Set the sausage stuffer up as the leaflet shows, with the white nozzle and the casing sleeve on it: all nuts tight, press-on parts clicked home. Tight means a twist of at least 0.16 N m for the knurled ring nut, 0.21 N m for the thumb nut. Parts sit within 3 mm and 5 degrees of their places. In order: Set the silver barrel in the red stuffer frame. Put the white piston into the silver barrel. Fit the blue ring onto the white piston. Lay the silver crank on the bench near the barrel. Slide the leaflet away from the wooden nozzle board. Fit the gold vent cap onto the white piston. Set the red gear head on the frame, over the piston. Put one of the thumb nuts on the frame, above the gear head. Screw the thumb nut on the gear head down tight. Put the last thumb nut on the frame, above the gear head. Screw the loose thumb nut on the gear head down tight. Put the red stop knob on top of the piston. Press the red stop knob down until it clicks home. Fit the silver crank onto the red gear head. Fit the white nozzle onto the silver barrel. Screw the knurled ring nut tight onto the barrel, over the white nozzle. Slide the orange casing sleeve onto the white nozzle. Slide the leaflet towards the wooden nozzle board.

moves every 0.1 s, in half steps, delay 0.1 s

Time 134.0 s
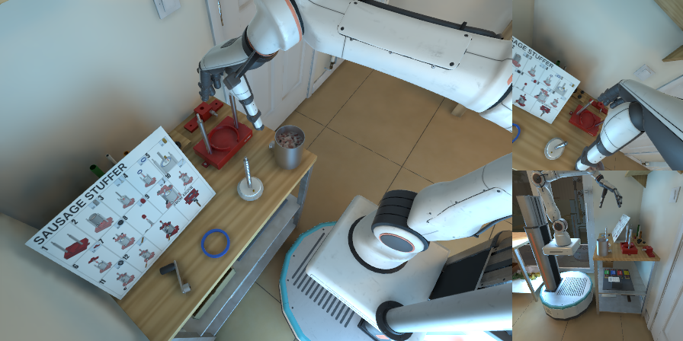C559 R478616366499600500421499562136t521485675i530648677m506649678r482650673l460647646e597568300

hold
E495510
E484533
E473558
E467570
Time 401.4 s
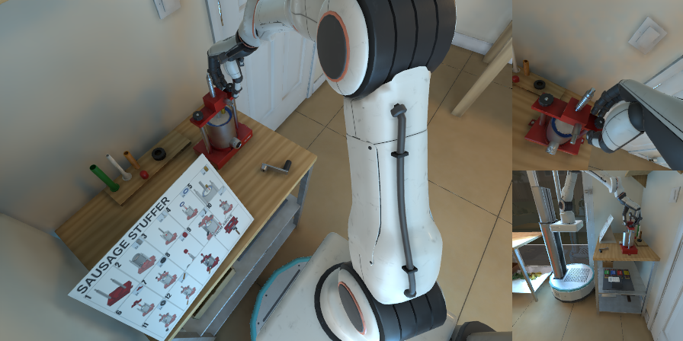C559 R469648420496600495429500571043t522537677i534596678m510605680r486557594l470555585e528541315

R528504563m499488497
R476506549i498490499
R435502497i499495499m500500501
R434498450i500499500m500501501
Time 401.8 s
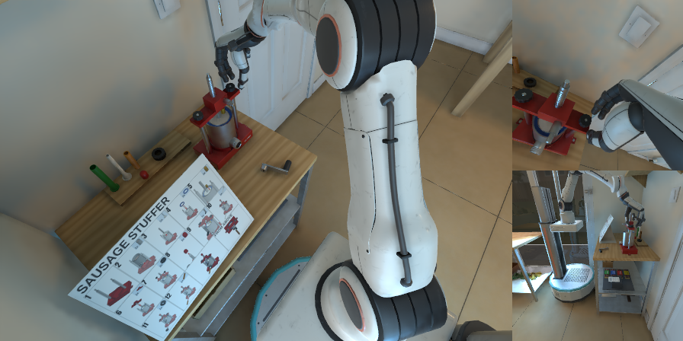C559 R471649430496600494429501571037t521537677i534596678m509595677r486557594l470555585e529546322

R482494432
R533496447t507507500
R568498498t502502500i500501500
R569502545
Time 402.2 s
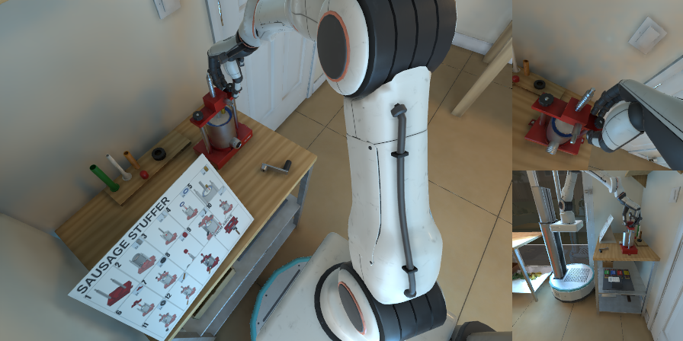C559 R469648420496600495429500571042t522537677i534596678m510606681r486557594l470555585e528541315

R528504563t499499500m499488497
R476506549i498490499m500495498
R435502497m500500499
R430498452i500499500m500501500
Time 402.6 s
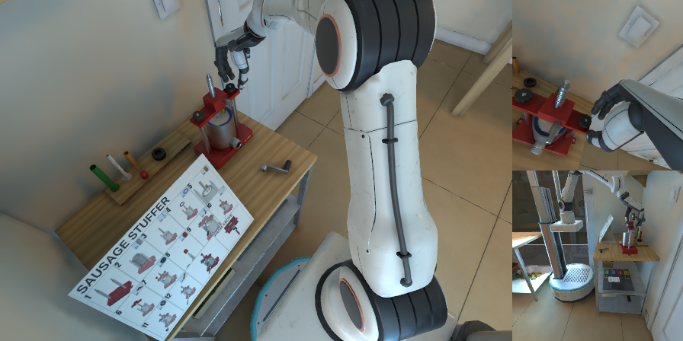C559 R472649430495600494429501571038t522537677i534597678m509595678r486557594l470555585e529546322

R453494454t503502500
R479498481t506508499i500501500
hold
Rt500501500
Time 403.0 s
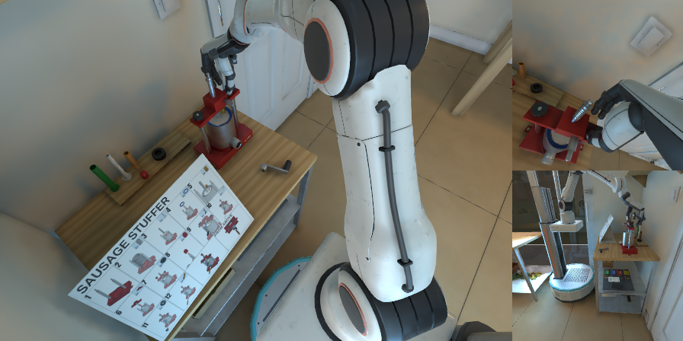C559 R463649423496600494429501571039t521536677i534596678m509596678r486557594l470555585e525544319

hold
hold
R525494477
R552492466501500503500
R569492501
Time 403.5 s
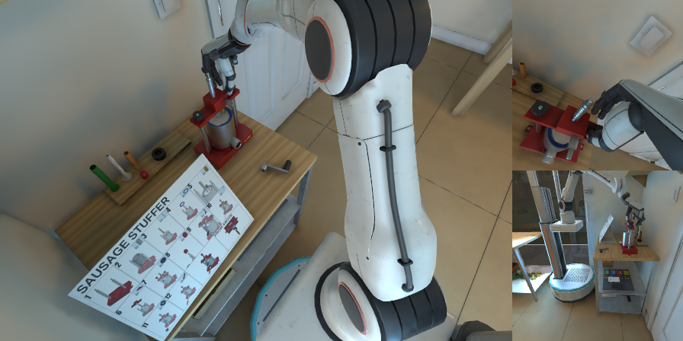C559 R464649422496600494430502571038t522537677i534596678m509596678r486557594l470555585e526543317

R566498545
R522504561m499490498
R470506547i498493499
R432502497m501500500
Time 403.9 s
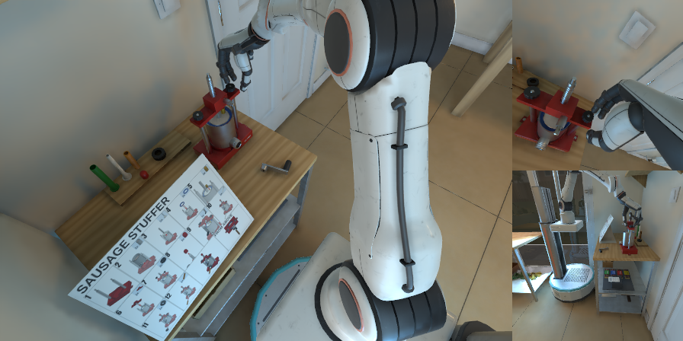C559 R475648426494600495429499571041t521537677i535601679m509597678r486557594l470555585e530544320

R434496450i500499500m500501500
R480496431m500501500
R528498444t509509499i500501500
R567498500t502503499
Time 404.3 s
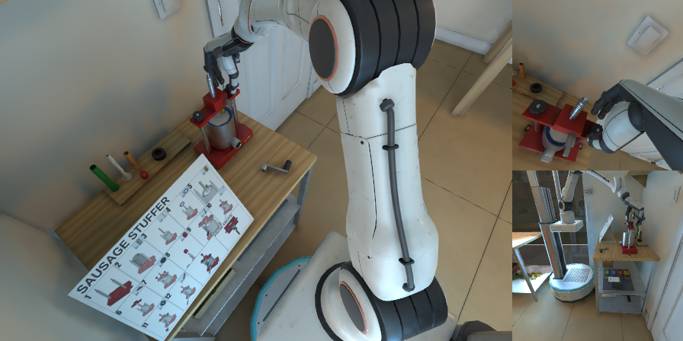C559 R465649422495600494429501571040t520535677i534595678m509596678r486557594l470555585e527543317

R568500546
R525504563t499499500m499490497
R475506550i498494499
R432502497m500499500
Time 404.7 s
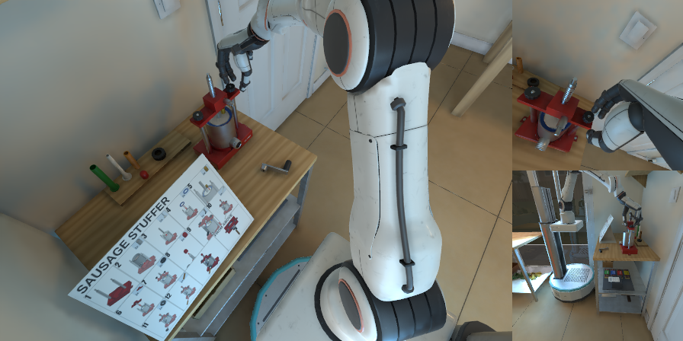C559 R474648428494600495429500571039t522537676i534598678m509596678r486557594l470555585e530544320

R434496450m500501501
R479494430
R528498444t510509500
R566498499t503503500
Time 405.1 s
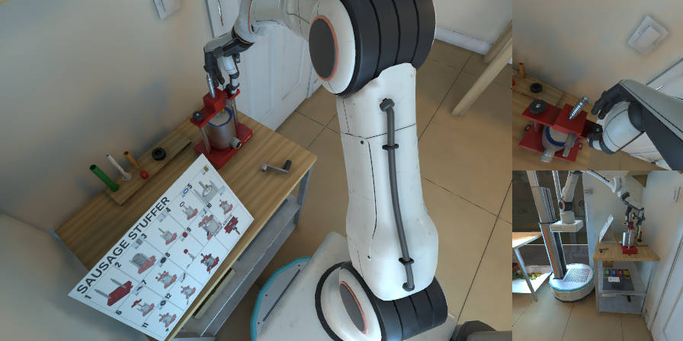C559 R465649422495600494429501571041t520534677i533596678m509596678r486557594l470555585e527543317

R568500546t500501500
R525504564m499490497
R475508550
R434502498t500499500m500499500
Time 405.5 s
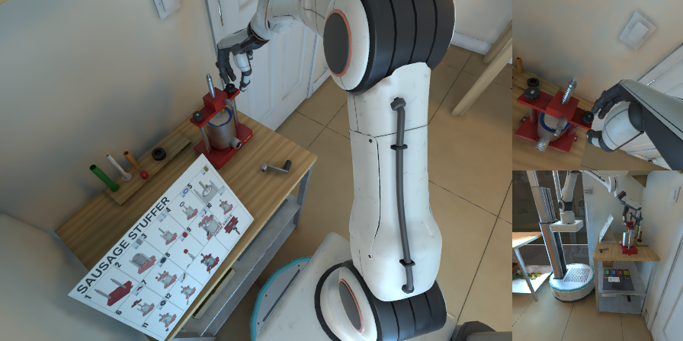C559 R474648426494600495429499571040t522537677i534600679m509597679r486557594l470555585e530544320

R434496450m500501500
R479496430t506503500
R528498444t510509500
R567498500t502504500
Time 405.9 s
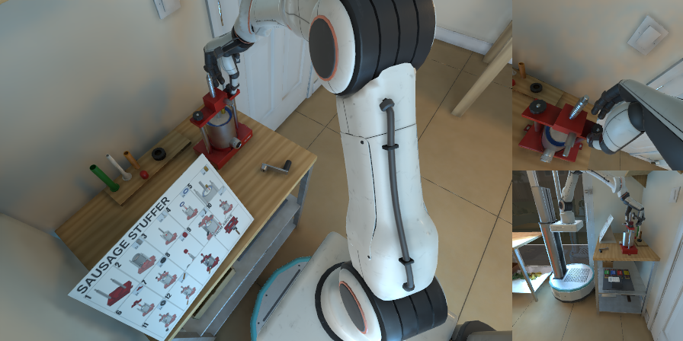C559 R465649424495600494429501571044t517531677i533596678m509596678r486557594l470555585e527543317

R568500546t500501500
R524504562m499490498
R473506549t499499500
R435500497m500499500
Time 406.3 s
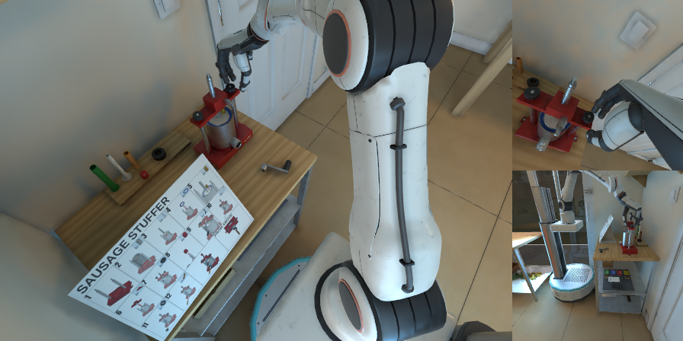C559 R474649428494600495429500571038t522537677i534597678m509596678r486557594l470555585e530544320

R430496452503496499500m500501500
R461496452502480501500
R493500480499462502500t511510499
R518504501499454502500t505508499
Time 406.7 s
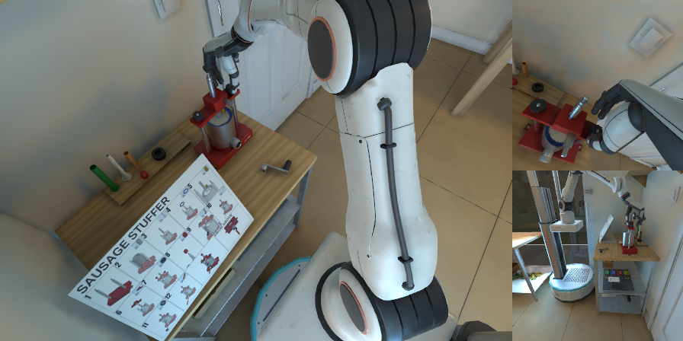C559 R463649424496600494425500566043t519532677i533596678m509596678r486557594l470555585e526545320

R524502502499450502500
R526500503499450502500t499505499
R524500502499454502500t497503499
R516500500499472502500t497503499
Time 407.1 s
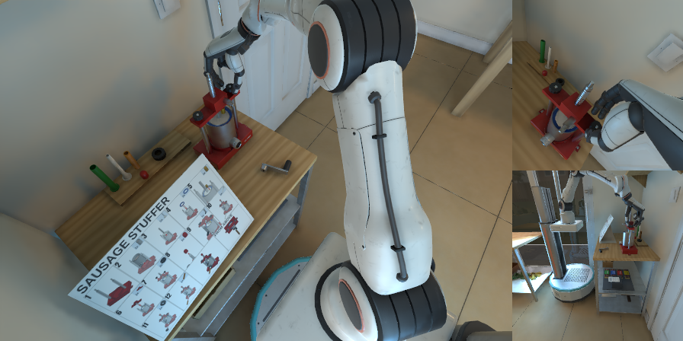C559 R467649424498600494406500535037t526538677i533596678m509596678r486557594l470555585e528551328

R507500500499490502500t497499500
Rt498497501
hold
hold
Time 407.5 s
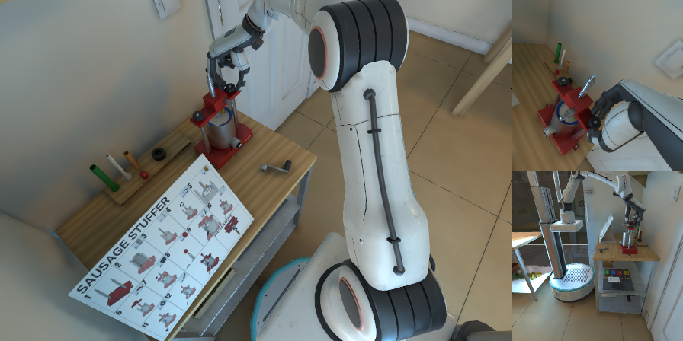C559 R469650424498600493403500523035t522540676i533596678m509596678r486557594l470555585e529555331

Rt500499500
Rt500506500i500495500m500495500
hold
Ri500495500m500495500
Rt500504500i500495500m500495500
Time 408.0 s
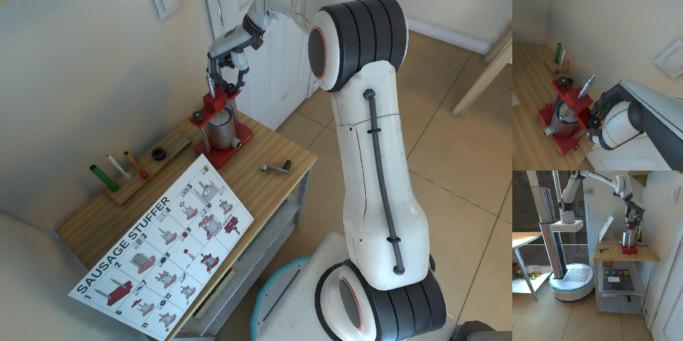C559 R469650425498600493403500523028t522542677i533591678m509592678r486557594l470555585e529555331

Rt500504500i500498500m500495500
Rt500506498i500497499m500497499r500500499
Rt502522492i499489496m500491495r500500496l500501497
Rt504536486i497482494m499483492l501500496
Rt505540483i497480493m499481491r500500496l501501496
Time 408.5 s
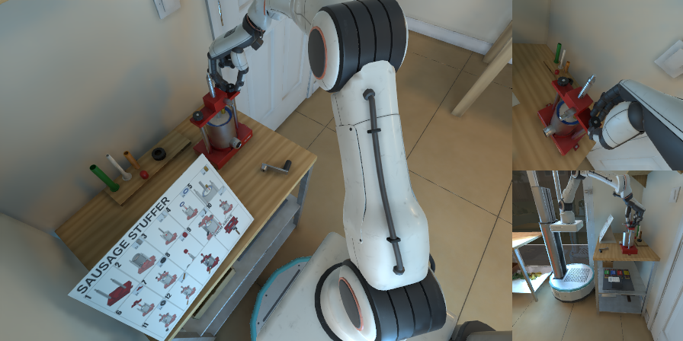C559 R469650425498600493403500523022t522546676i534588678m509589677r486557591l470556583e529555331

Ri497480493m499481492r500500496l501501496
R499496497t505539484r500500496
Ri496480493r500501496l500501497
Rr500501496l500501497
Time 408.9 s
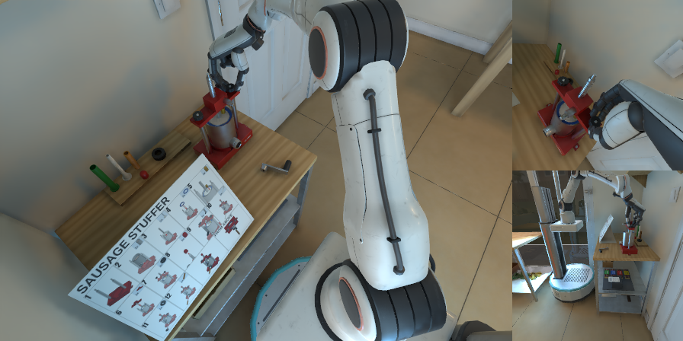C559 R470650424498600493403500523021t521547676i534588678m508589677r486557587l470557578e529555331

hold
Rr499501496l500501497
R499496497500506500500
R499498497500516500500
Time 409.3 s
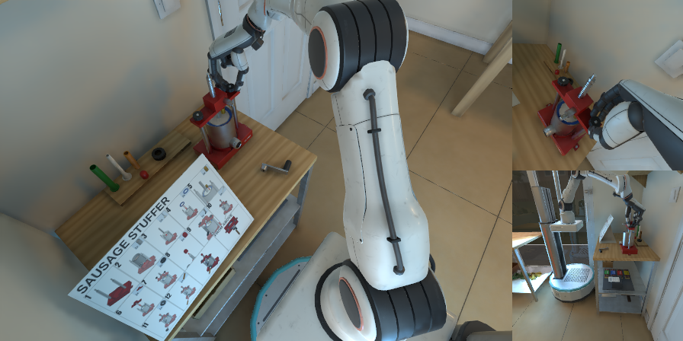C559 R469650424498600493403500523021t521546676i534588678m508589677r486558582l470558574e529555331

R500498496500522500500r500502498l500501498
R500498496500526500500
R499498497501526498500
R501498498501526498500
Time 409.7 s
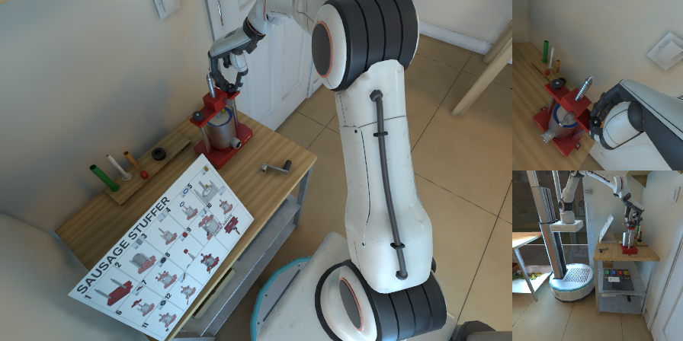C559 R469650424497600493408500539021t518546676i534587677m508589678r486560580l469560572e529551328

R501498498501526498500t510540484m499480491r499501499
R501498498503526499500
R501498498502526501500t513540483m499479490
R501498498500526500500
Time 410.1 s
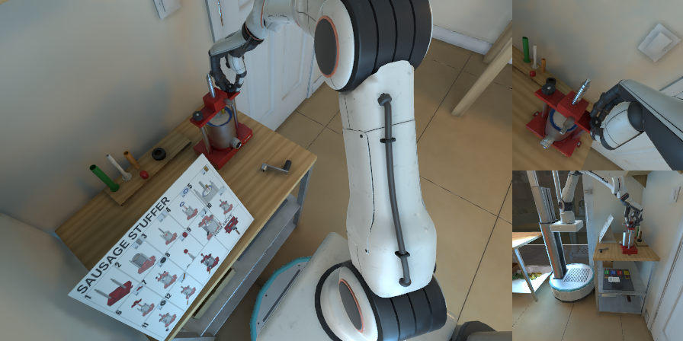C559 R469650424496600494416500555020t516547675i534586677m507590678r485561579l469560572e529547323

R500498500501522498500
R501498498501516498500t514540483m501480491r500501500
R501498498501512498500
R500498500500510500500
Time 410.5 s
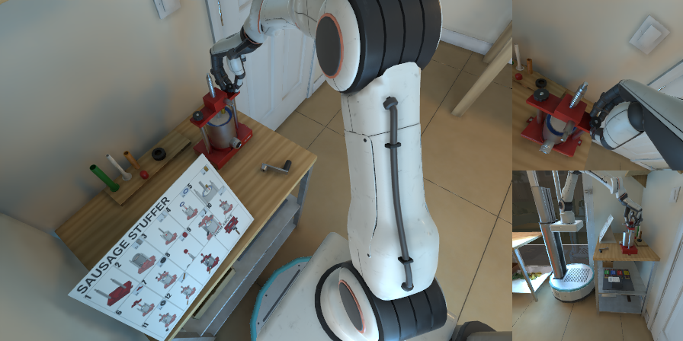C559 R469650424495600494425500566020t516547675i535587677m508589677r486561579l469560572e529544320

R501498498500508500500
R501498498503508499500t515540483i495481493
R501498498503514499500
R501498498500522500500
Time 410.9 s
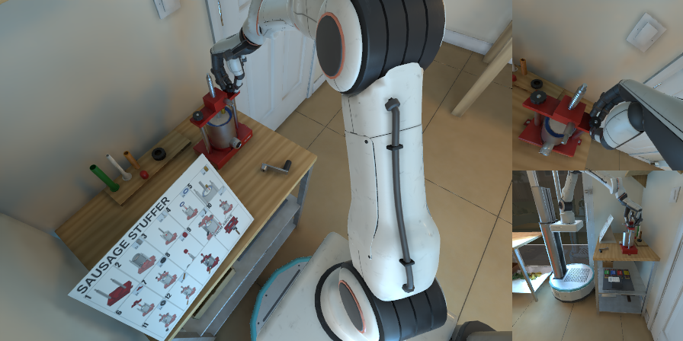C559 R469650424495600495428500570020t517546676i535587677m509589677r486561579l469560572e528543319

R501498498500522500500
R501498498501516498500t516540483
R501498498501512498500
R501498498500510500500
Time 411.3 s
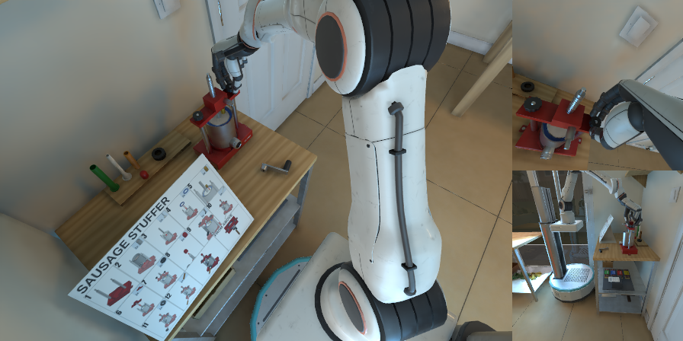C559 R469650424494600495437500578021t517546676i534587678m509590677r486561579l469560572e528542316

R501498498500510500500
R503496499500510500500
R503496499500514500500
R503498499501522498500
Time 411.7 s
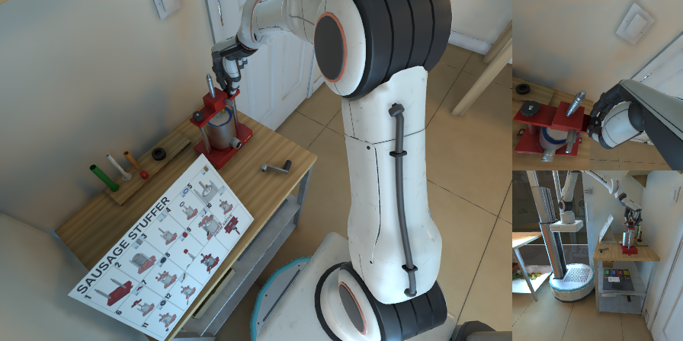C559 R469650424494600496443500582020t525547676i534586677m509590677r486561579l469560572e527541315

R503498499501522498500
R503498499501516498500
R503498499500512500500
R504498500500512500500t509540483m499478490
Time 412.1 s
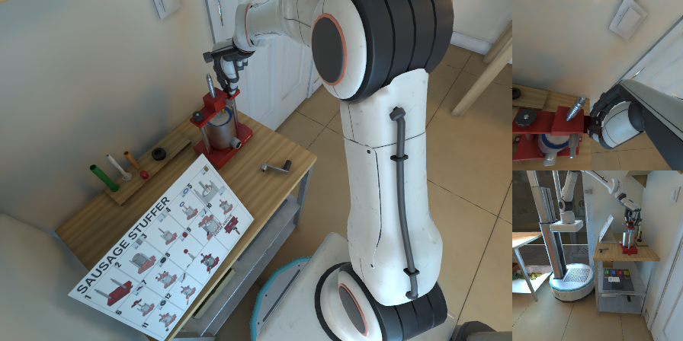C559 R469650424494600497453500588020t523546676i534586677m509590677r486561579l469560572e527540313

R504498500500512500500
R504498500501510498500
R504498500501508498500
hold
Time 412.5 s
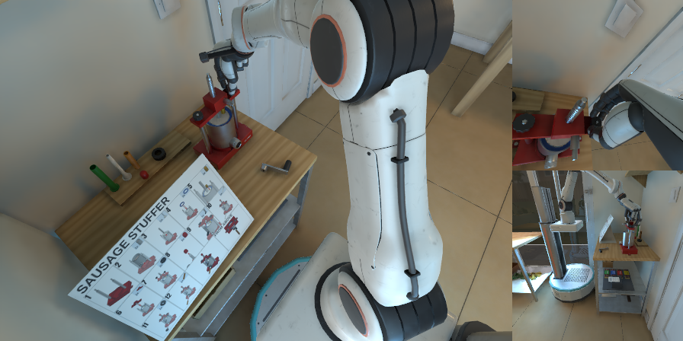C559 R468650424493600497459500591020t522547676i534586677m509590677r486561579l469560572e526540312

R501498498500498500500
hold
R503498499
hold
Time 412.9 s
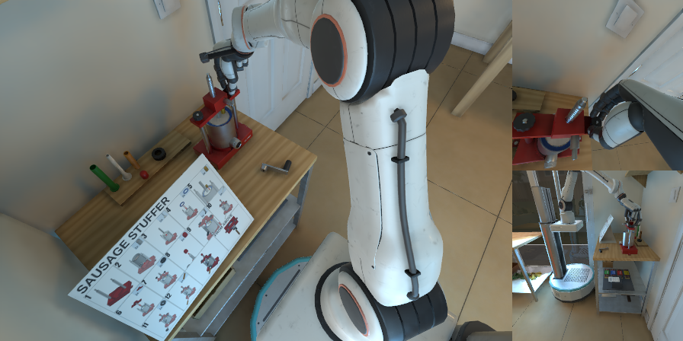C559 R468650424494600497458500591020t522547676i534585677m509590677r486561579l469560572e526540312

hold
R503498499500516500500
R501498498500528500500
R501498498500522500500
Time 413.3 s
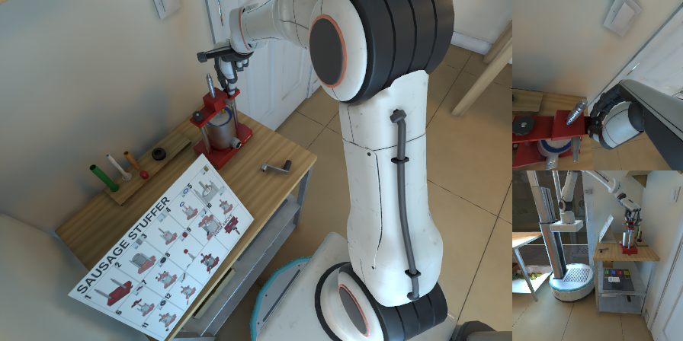C559 R468650424493600497461500592020t522547676i534585677m509590677r486561579l469560572e526539312

Rt504536484
Rt500535485i497485494m499477490
Rt491524490i498486494m499476489
R503498495500500500500t489517493i498485494m499480492
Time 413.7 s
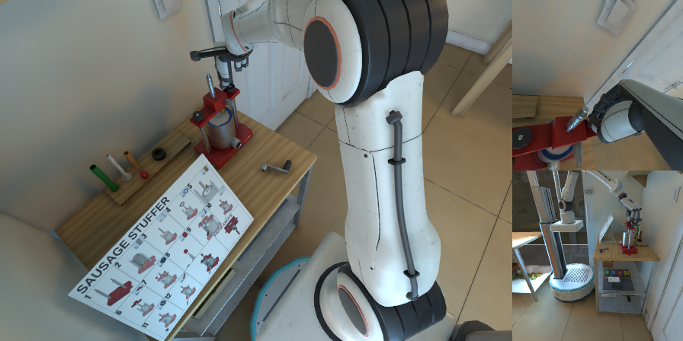C559 R467650425493600499470499595000t537569668i532582676m508587677r486561579l469560572e525539311

Ri498484494
R504502493t490517492m500481491
Rt490518492i498482494m500480491
R501498498500500500500
Rt490519491
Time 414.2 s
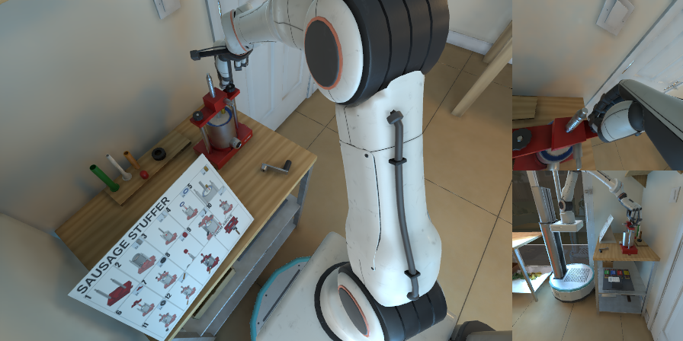C559 R467649425492600499470499595000t536569669i532582676m508586677r486561579l469560572e525539311

Rt491520490i498481493m500480491
Ri498482493m500480491
Rt495519489
R506500490t494513493i498487495m500484492r500499501l500499502
R511502485499500497500t490492500i499500499m501497496r501498506
R512502484498500496500t486471506i501514502m501510500r501497511l501496508
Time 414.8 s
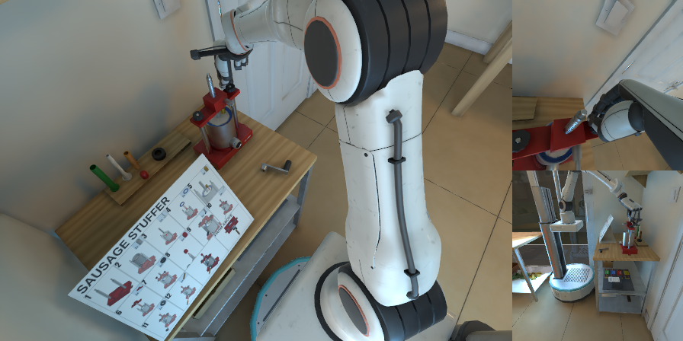C559 R467649425492600499470498595000t537569669i533581677m507583678r486561579l469560572e525539311

Rt486464507i501518502m501512500r500497511l501498506
R510504492498500499500t483462508i501514502m501510501
Rt486474503i500505500m501506500l500500502
R501500498t496496501m500501500r500500502l501500502
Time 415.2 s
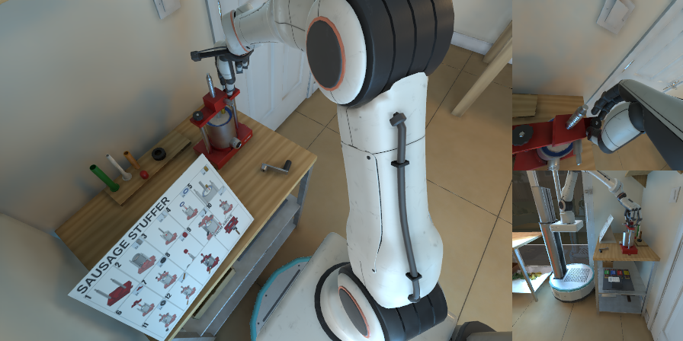C559 R468649424493600499470499596033t526541675i533597679m508594678r486557591l469556579e525539311

Rt502506500i500499499l501500502
Rt503508500l501500502
Rt502505500i500499500l500500503
R501496494500492500500
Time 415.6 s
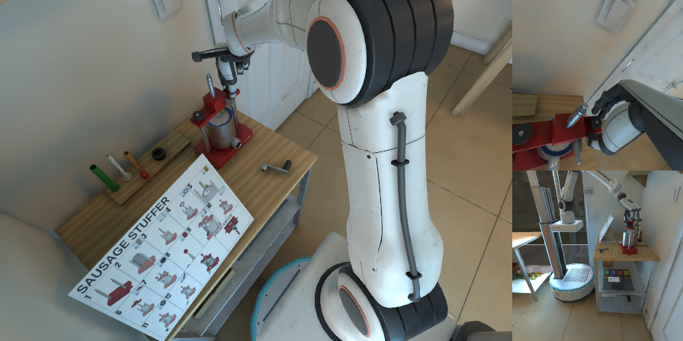C559 R469650424493600498470500596043t521534676i533598678m509597678r486557594l470556582e525539311

R504496489498478499500l500499502
R506496485498470499500t500501500i501499499
R506496485499468502500
R506496482499464502500m500497499
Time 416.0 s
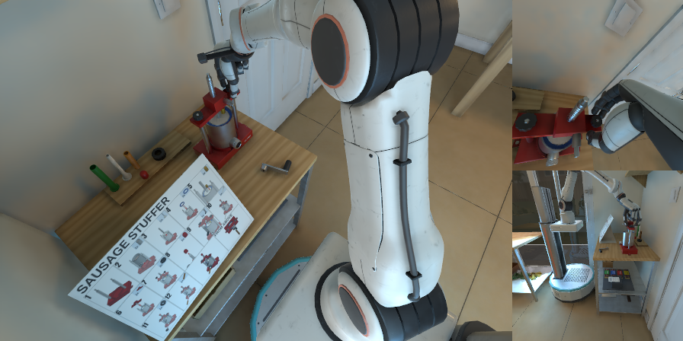C559 R469650422495600497458500591041t521536676i533597678m509599678r486557594l470555585e526539311

R504496477497458501500i500499500m501495499
R504496477496456500500m501492498
R527496504496470502500i499497500m501488497
R552500537496488502500m501484496
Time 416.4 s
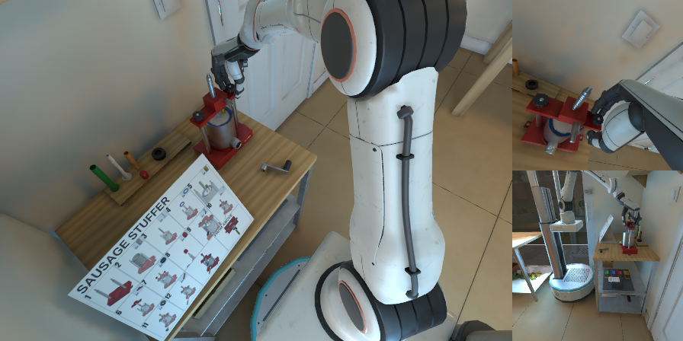C559 R470649420497600496433501575045t521536676i534598678m508607680r486557594l470555585e529540313

R532500556i498495499m500482495
R487502555i496488498
R444502509i498490498m500502500
R429500459i500499500m500506502
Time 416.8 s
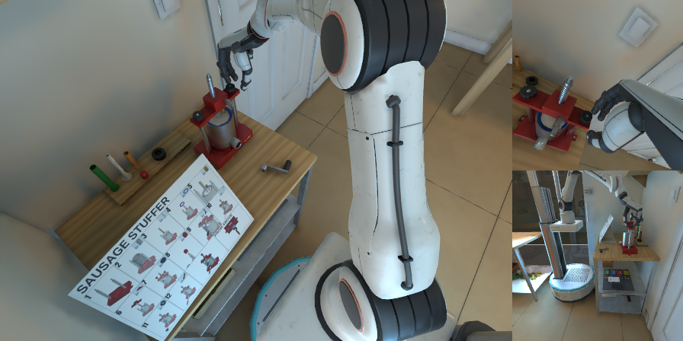C559 R475649428496600494429501570036t521536676i534597678m509590676r486557594l470555585e529546322

R471496435i501502500m500506502
R522496439t506506500
R564498486t502503500
R574500536t501501500
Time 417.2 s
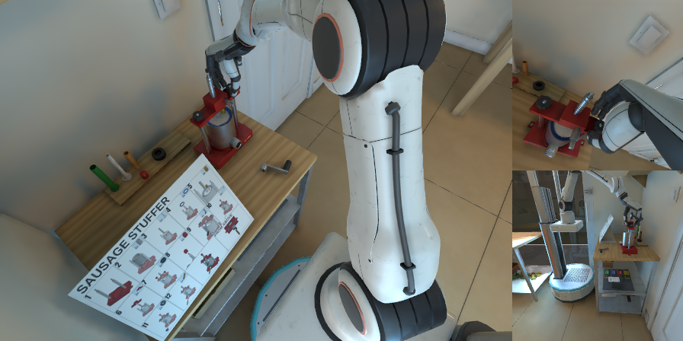C559 R468649420496600495429501571040t521536676i534595678m509600679r486557594l470555585e528541315

R538504562m498487497
R493508563i497496500m499488497
R444512509i498497500m500498499
R428498456i499500500m500501500
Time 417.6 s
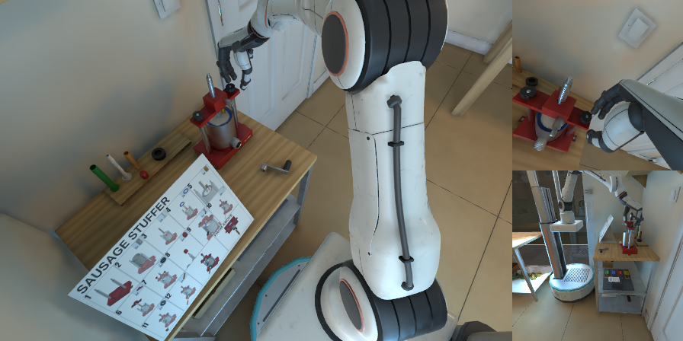C559 R473649430495600494429501570037t522537676i534596678m509595678r486557594l470555585e529546322

R472494433
R524496440i501501500
R564498489
R573500538
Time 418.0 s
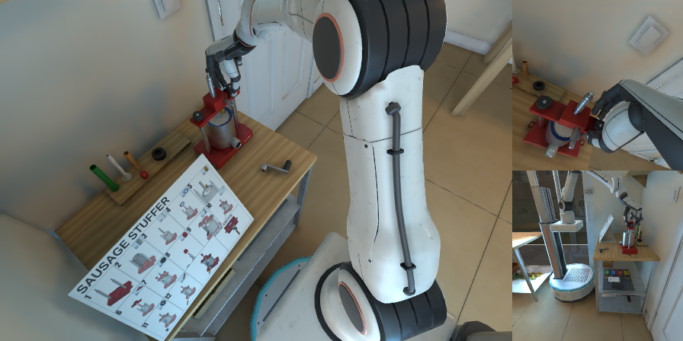C559 R468649420496600495429501571040t521536676i533596678m509600679r486557594l470555585e528541315

R539504560m499487497
R490508557i497493499m500491498
R442508508i498494499m500499500
R429498459i499499500
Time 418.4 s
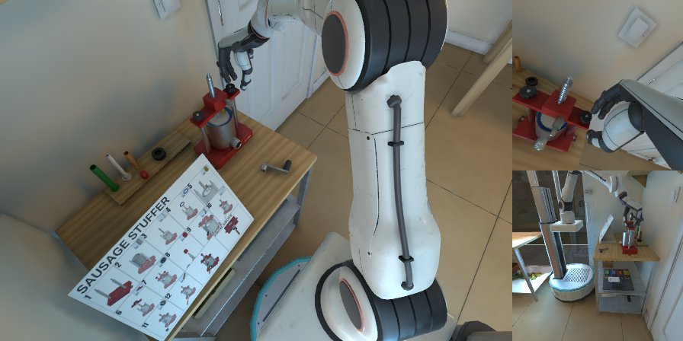C559 R475648428495600494429501571039t522537676i534598678m509596678r486557594l470555585e529546322

R471496435m500502500
R524496440m500501500
R564498486
R576498537
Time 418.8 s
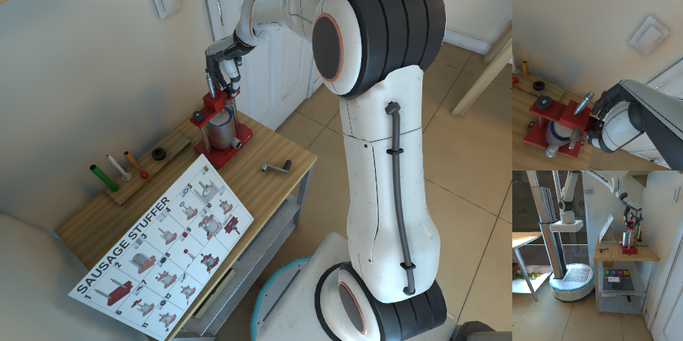C559 R468649420496600495429501571040t521536676i533596678m509600679r486557594l470555585e528541315

R538504562m499486497
R491508562m499488497
R443510511i499495499m500498499
R429498459501500498500i500499500m500502500
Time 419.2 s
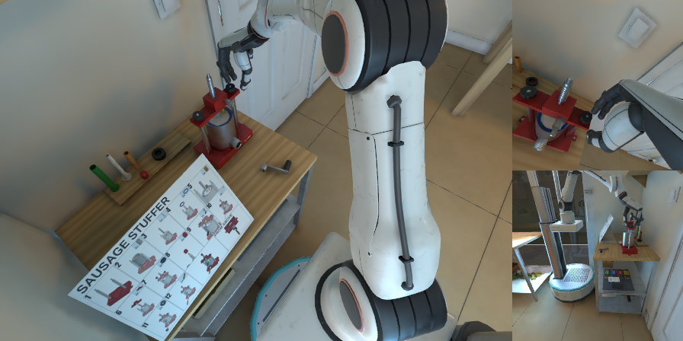C559 R473649429495600494429501571037t522537676i533596678m509594677r486557594l470555585e529546322

R457496450503484499500m500503501
R488498472501466503500i500501500
R519502499499454502500t502503500
R526502503497450501500t500501500
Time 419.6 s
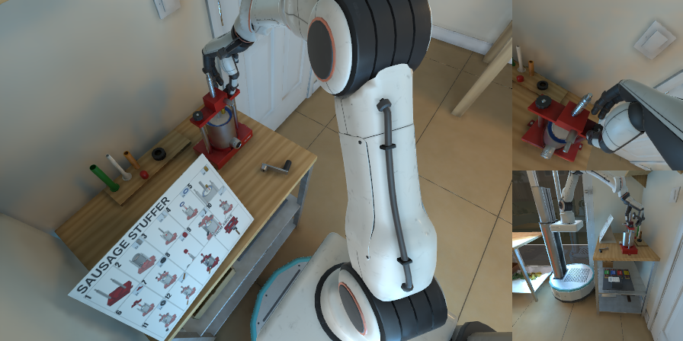C559 R465649423497600494421501561039t521536676i533596678m509596678r486557594l470555585e527545321

R527502502497452501500
R525502501498452503500
R517500498498468503500
hold
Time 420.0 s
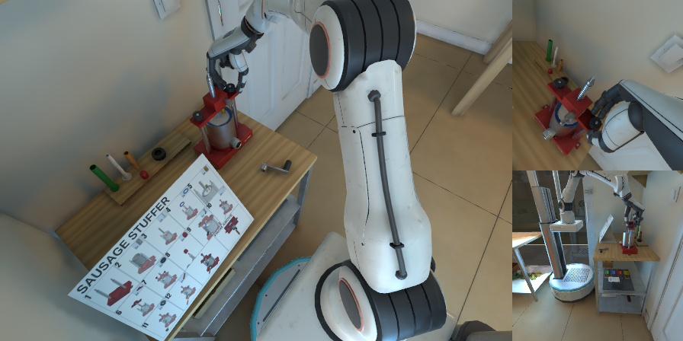C559 R469650424499600493406501533038t522537676i533596678m509596678r486557594l470555585e529553329

R503498499498498499500
hold
hold
hold
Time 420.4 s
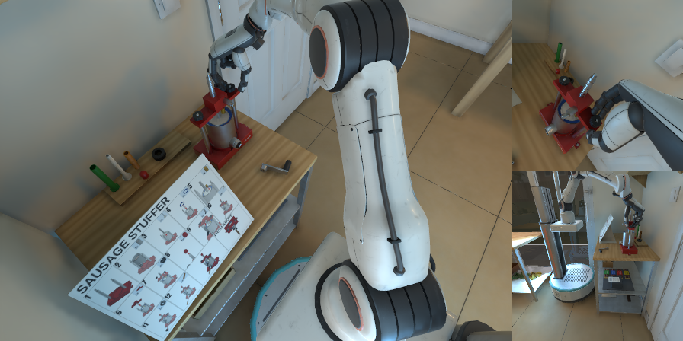C559 R470650424499600492403501523038t522537676i533596678m509597678r486557594l470555585e529555331

hold
Rt500504500i500497500m500495500
Ri500496500
Rt500504500i500496500m501500500
Rt500504500i500501500m500501499
hold
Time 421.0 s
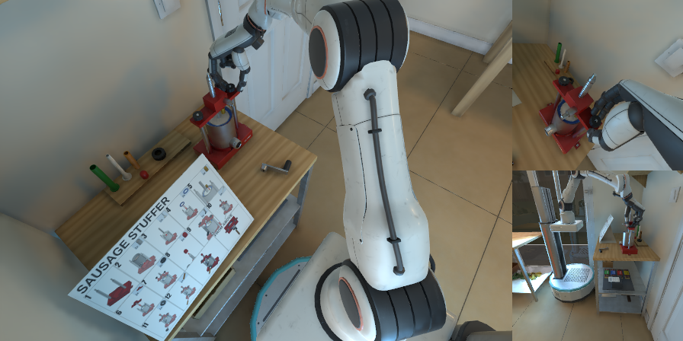C559 R470650424499600492403501523032t522541676i534594678m509595679r486557594l470555585e529555331

R502498497t499503500
Rt499503500
Rt500503500
Rt500503500
Rt500503500
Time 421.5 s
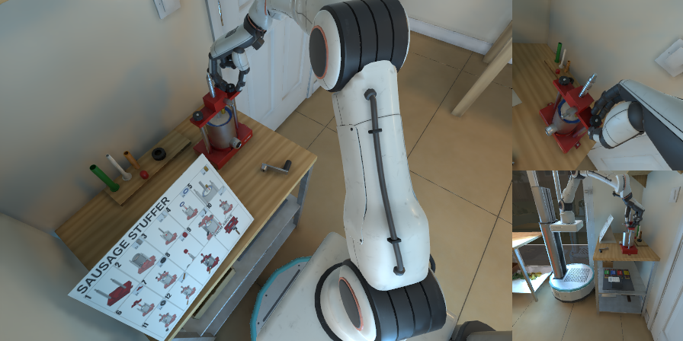C559 R471650424499600492403501523029t521546676i534596678m509597678r486557594l470555585e529555331

Rt500503500
Rt500503500
Rt500503499i500498500m500498500
Rt502518494i499490498m500490497r500501497l501501497
Rt504533486i498482495m499483493r500500496l501501496
Rt505539483i497480494m499480492r500500496
